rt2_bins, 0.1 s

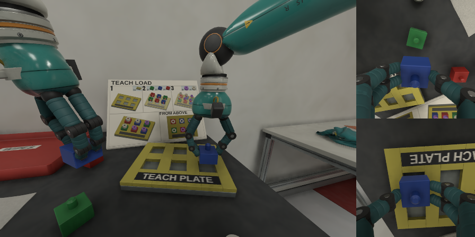R 485 -44 78, 0 2 -100, -1 100 2, 38, tips 0 -28 145, 12 27 147, -12 27 146. L 374 200 139, 15 -7 -99, 34 94 -1, 38, tips 0 27 145, 12 -28 146, -12 -28 146. Base. Head 5 15. Camera 201 8 235, 96 8 -26, 9 -100 0

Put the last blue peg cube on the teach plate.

0 128 128 124 128 128 128 208 128 128 128 128 128 128 128 128 128 128 128 128 128 128 128 208 128 128 128 128 128 128 128 128 128 128 128 128 128 128
